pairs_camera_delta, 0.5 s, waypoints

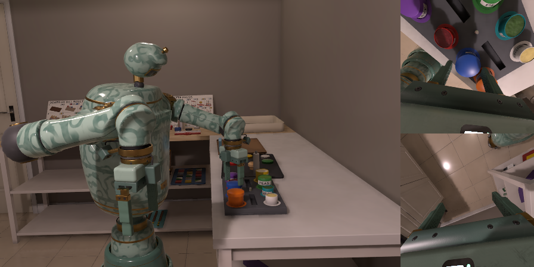R -124 174 706, 5 98 18, 27 -19 94, 110. L 125 170 1242, 5 98 19, 55 13 -83, 67. Base. Camera 490, -4 -98 -19

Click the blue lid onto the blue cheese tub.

L: position x=+0 y=-2 z=-1 grip=-43 | base forward=+0 left=+0 turn_left=+0.0
